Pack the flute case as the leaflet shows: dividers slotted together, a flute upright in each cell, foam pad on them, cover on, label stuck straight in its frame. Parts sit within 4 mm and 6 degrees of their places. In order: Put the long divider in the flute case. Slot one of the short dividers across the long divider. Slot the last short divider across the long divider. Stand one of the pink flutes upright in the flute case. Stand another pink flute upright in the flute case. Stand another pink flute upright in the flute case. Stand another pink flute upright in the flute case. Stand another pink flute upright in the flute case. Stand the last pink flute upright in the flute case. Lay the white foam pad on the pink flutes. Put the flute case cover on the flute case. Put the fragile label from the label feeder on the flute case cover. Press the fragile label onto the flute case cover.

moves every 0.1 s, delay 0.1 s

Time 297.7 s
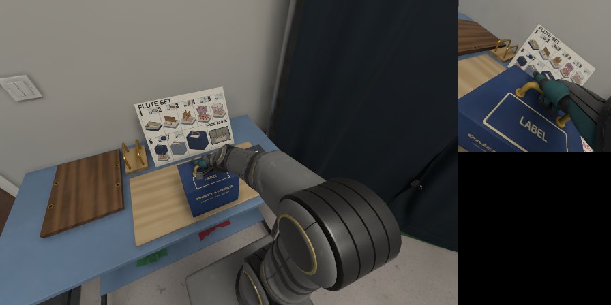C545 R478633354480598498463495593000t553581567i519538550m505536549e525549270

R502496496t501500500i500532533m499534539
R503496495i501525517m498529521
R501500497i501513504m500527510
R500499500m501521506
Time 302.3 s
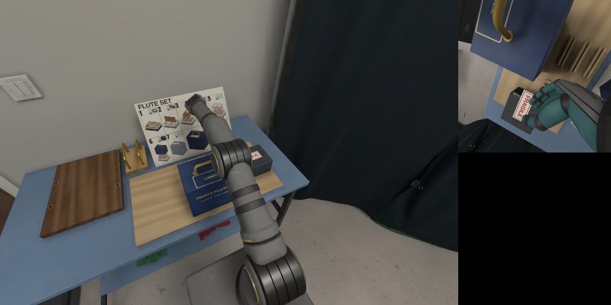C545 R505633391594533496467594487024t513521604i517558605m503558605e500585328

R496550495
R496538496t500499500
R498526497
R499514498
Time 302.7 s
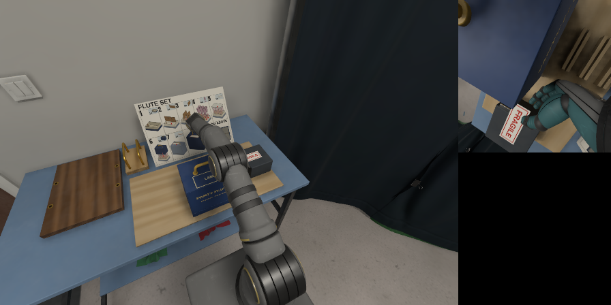C545 R503649390595531497469594486026t513520605i517559605m503559605e499590329

hold
hold
hold
hold
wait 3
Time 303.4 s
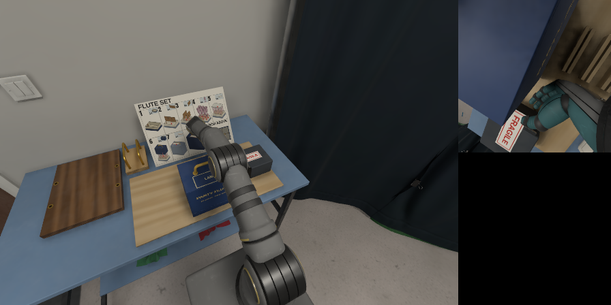C545 R503652389595531497469594486026t513520605i517559605m503559605e498590329

hold
R506500499t500505500i500495500m500495500
R512501499
R517502498t500505500i500495500m500495500
R519502499t500505500i500495500m500495500
R516501499t500505500i500495500m500495500
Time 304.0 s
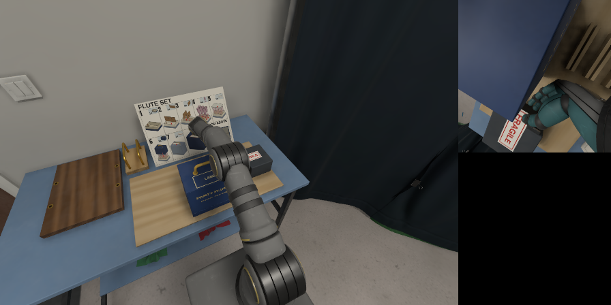C545 R506652389595531497469594486018t513524605i517554605m503554605e500588329

R512500500i500495500m500495500
R507500500t500505500i500495500m500495500
Rt500505500i500495500m500495500
Rt500505500i500494500m500495500
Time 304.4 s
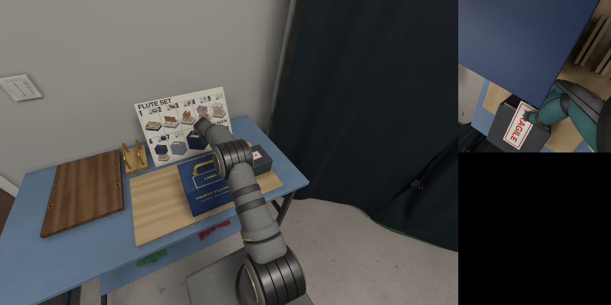C545 R511652389595531497469594486007t513529605i517549606m503549605e502586329

Rt500505500i500494500m500494500
Ri500497500m500499500
Rt500506498i500496498m500498499
Rt501511495i499493496m500498498
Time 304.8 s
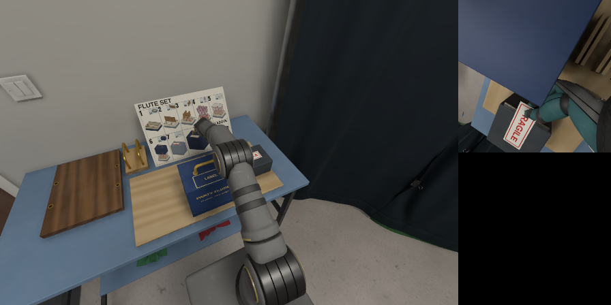C545 R511653389595531497469594486000t513533605i518544606m503543606e502586329

Rt501514494i499490496m501496498
hold
Ri500490496
Rm500496498
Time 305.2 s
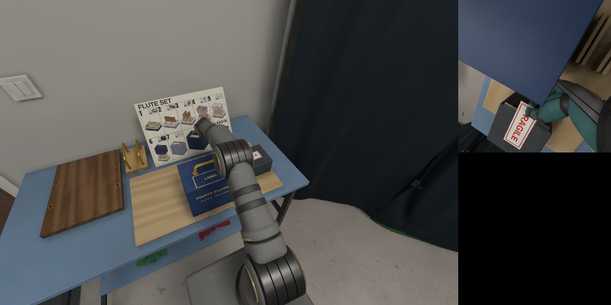C545 R511653389595531497469594486000t513535604i517544606m504543605e502586329

hold
hold
R497489499
R495477499
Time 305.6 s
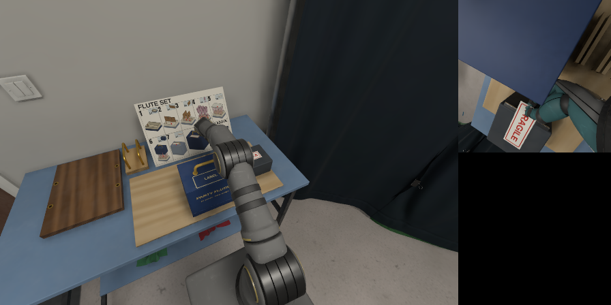C545 R511653389595531497469594486000t513534604i519543605m504542605e502586329

R493461498
R494451499499501501500
R498442500498501502500
R502437500498501503500
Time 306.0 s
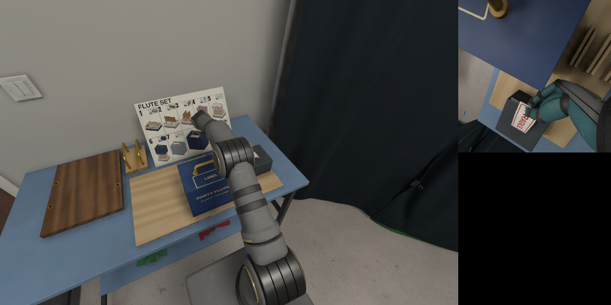C545 R509642388595532497468594486000t513534604i519543605m504543605e502582327

R504438498498500503500
R504443494499500503500
R501454487499500502500
R498464478
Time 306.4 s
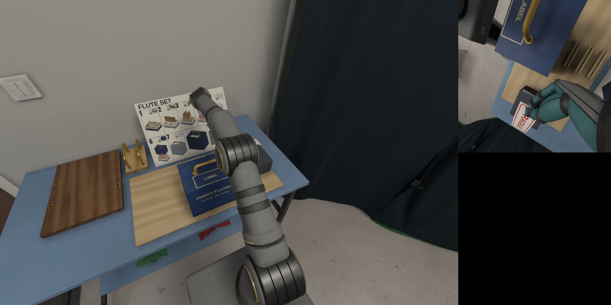C545 R509621388593536496464592484000t513534604i519543605m504543605e504577324

R494477466
R490486455499500500500
R486493445
R483496441
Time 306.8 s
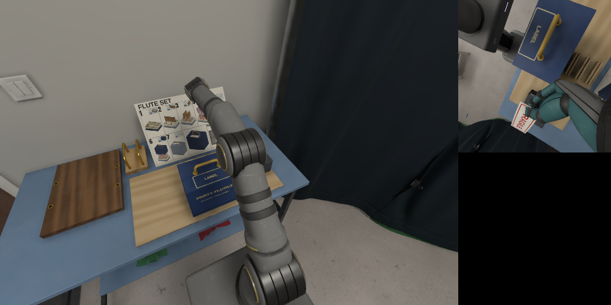C545 R508611377593536496464592484000t513534604i519543605m504543605e505567315

R476499444
R468502451
R457504460
R449506468
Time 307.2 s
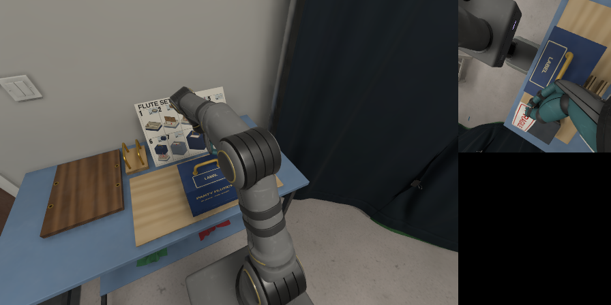C545 R500610358593536496464592483000t513534604i519543605m504543605e507557303

R449507475
R455506481
R466505487
R477503491
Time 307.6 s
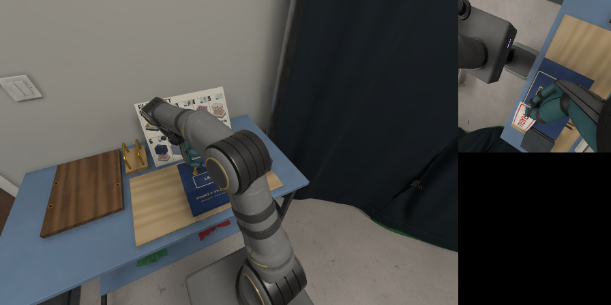C545 R483612348593536496464592483000t513534604i519543605m504543605e502559302

R488502495t502513495m500495497
hold
hold
hold
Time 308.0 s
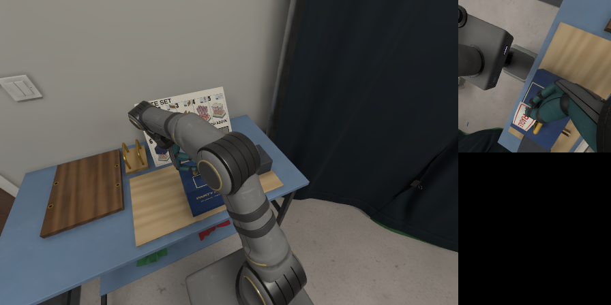C545 R477613346593536496464592483000t514534604i519543605m503543605e499560303

hold
hold
Ri498494498
hold
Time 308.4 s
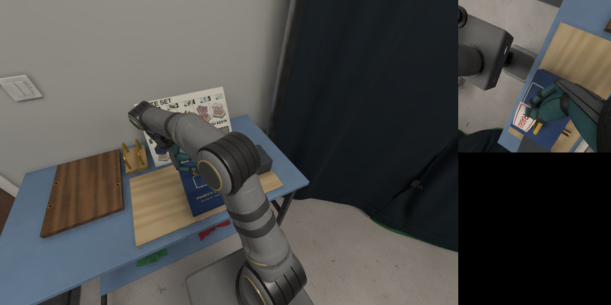C545 R477613346593536496463592483000t514534604i519543605m503543604e499560303

Rt501513495i498493497
Rm501496498
hold
Rt501513495
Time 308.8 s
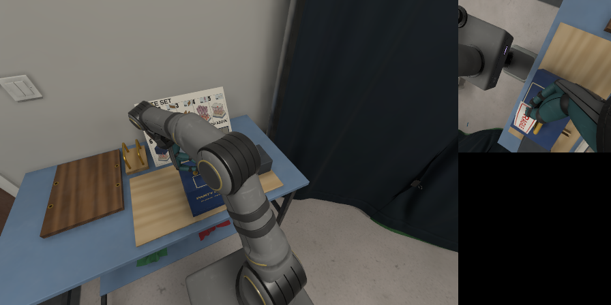C545 R477613346593536496463592483000t513535604i517543605m503542604e499560303

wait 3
R501503501498501500500
R501506501497501499500
R499510500496501500500
R496512498497500501500
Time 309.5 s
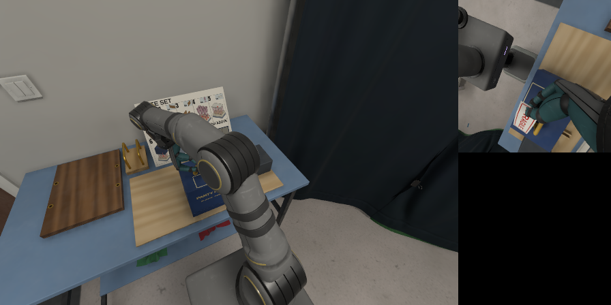C545 R477614346593536494464591482000t513535604i517543605m504542604e499561304

R494513497498500504500
R494514497497500507500
R495513498496500510500e507499504
R497512499495500512500
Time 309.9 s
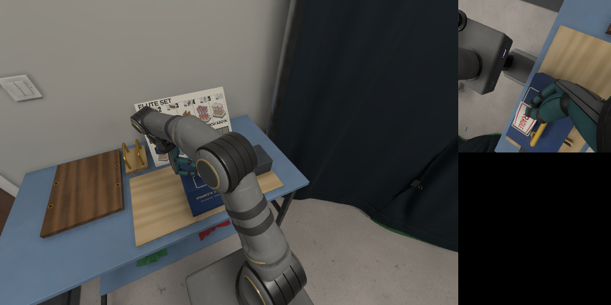C545 R475619345592539493461589479000t513535604i517543605m504542604e498562305

R499510500494500513500
R499508500494500513500
R500506501495500513500
R501505501495500511500
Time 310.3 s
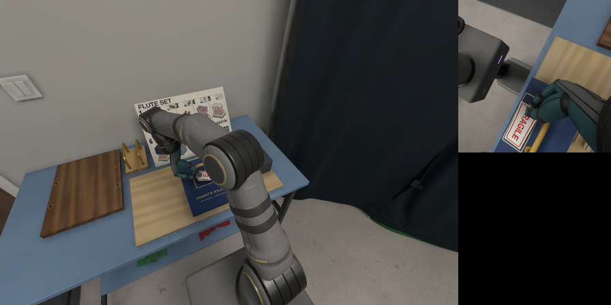C545 R473623345585551490448581473000t513535604i517544605m504542604e501561306

R501504501496500509500
R501503501497500507500
hold
R501500500499500502500
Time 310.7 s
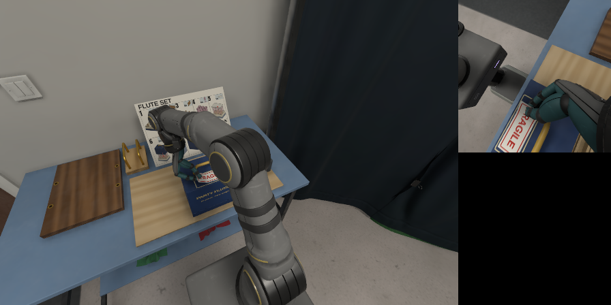C545 R473625345579560487439573469000t513535604i517544605m504542604e504560306

R500500500
hold
hold
hold
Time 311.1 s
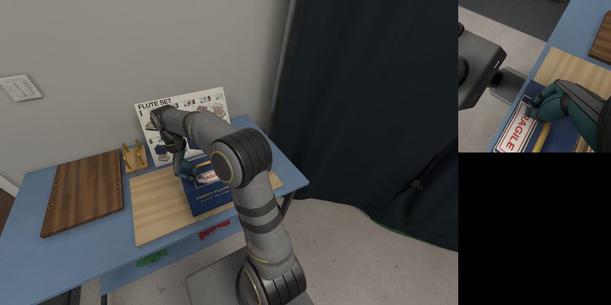C545 R473625344578561487438572469000t513535604i517544605m504542604e504560306

Rt500497500i500499500m500499500
Rt502495500i500499500m500500501
Rt504496500i500500499m500500499
Rt505496499i500501500m500500499
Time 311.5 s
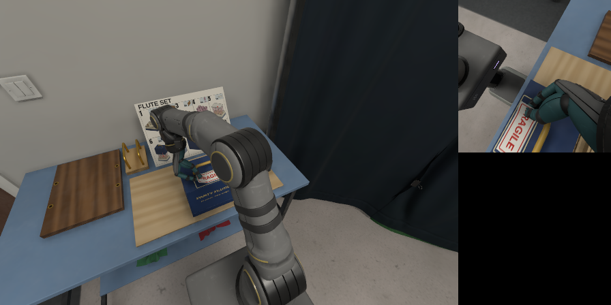C545 R473625344578561487438572469000t514532604i517543605m504542605e504560306

Rt501494500i500501500
Rt497493500
Rt496492501
hold
